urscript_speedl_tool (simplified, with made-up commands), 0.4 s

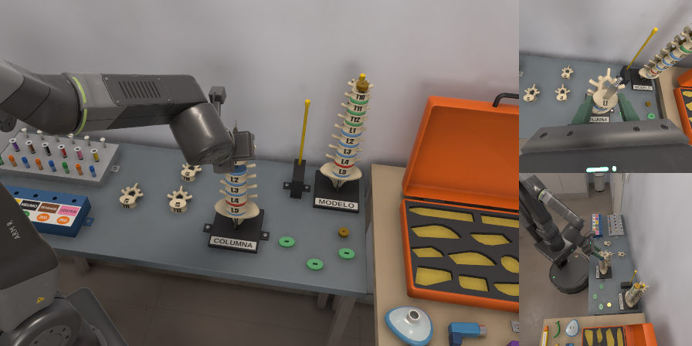R -29 629 648, 19 76 62, 98 -20 -6, 45. Base. Camera 903, 2 72 69, 100 -3 0

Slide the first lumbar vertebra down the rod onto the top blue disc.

speedl(in_tool([-0.024, -0.007, 0.031, 0.00, 0.00, 0.00]), a=5)
rq_move(120)
set_base([0.000, 0.000, 0.000])
